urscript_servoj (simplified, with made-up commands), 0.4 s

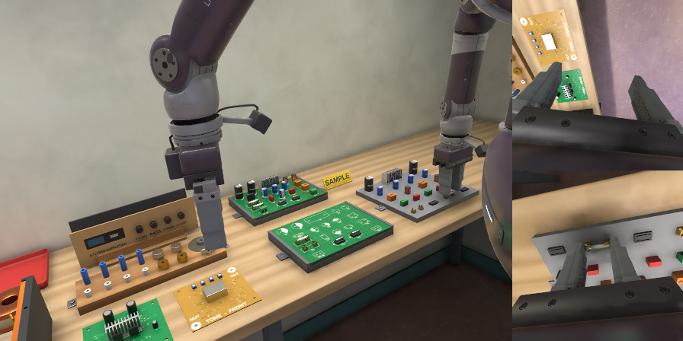R joints 66 24 61 85 -1 10 -31, 187 -469 27, 0 0 -100, 56 83 0, 35. L joints -1 37 -2 99 0 46 37, 493 178 235, 0 0 -100, -59 81 0, 94. Torso joints 756. Base. Camera 205 538 482, 47 -81 -36, -88 -46 -11
right: servoj([1.1459, 0.4111, 1.0624, 1.4889, -0.0104, 0.1801, -0.5370])
right: rq_move(161)
left: servoj([-0.0218, 0.6400, -0.0278, 1.7276, 0.0032, 0.8041, 0.6462])
left: rq_move(0)
set_torso([0.756])
set_base([0.000, 0.000, 0.0000])

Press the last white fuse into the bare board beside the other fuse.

right: servoj([1.1440, 0.4305, 1.0649, 1.4746, -0.0127, 0.1723, -0.5331])
set_base([0.000, 0.000, 0.0002])
